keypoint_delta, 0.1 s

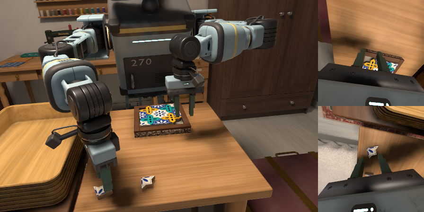R -150 381 398, -1 100 0, -50 -1 86, 40. L 67 327 627, 0 100 1, -99 0 -12, 34. Base. Camera 432, -2 43 90, 100 5 0

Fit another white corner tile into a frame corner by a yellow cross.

R499502500501499500501499500 L544490478501500500501500501 B500500500
